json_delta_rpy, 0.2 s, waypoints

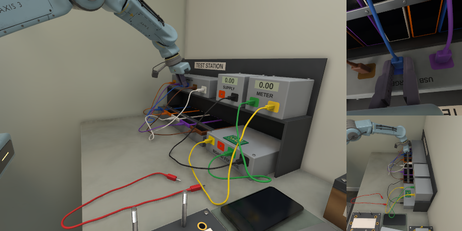R 767 244 189, 42 -2 -91, 1 100 -2, 15. Base. Camera 380 -433 275, 44 85 -28, 89 -45 2

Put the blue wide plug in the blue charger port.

{"arm": {"position": {"x": -1.0, "y": -0.2, "z": -1.0}, "grip": 0.42}, "base": {"forward": 0.0, "left": -0.2, "turn_left": 0.0}}
